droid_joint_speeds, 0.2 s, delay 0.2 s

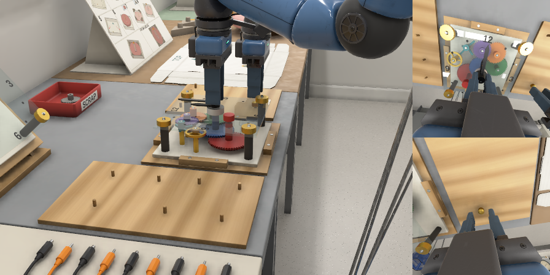R joints 4 -8 105 0 -97 -3, 384 -238 48, 0 0 -100, -2 -100 0, 34. L joints -34 12 91 0 -103 33, 435 -27 102, 0 -1 -100, -2 -100 1, 17. Torso joints 831. Base. Camera 232 913 440, 21 -89 -40, -97 -22 -1

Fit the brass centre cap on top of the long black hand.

[0.00, 0.01, -0.13, 0.00, 0.12, 0.00, 0.64, 0.00, -0.01, 0.01, 0.00, 0.00, 0.00, 0.64, 0.000, 0.000, 0.000, 0.00]
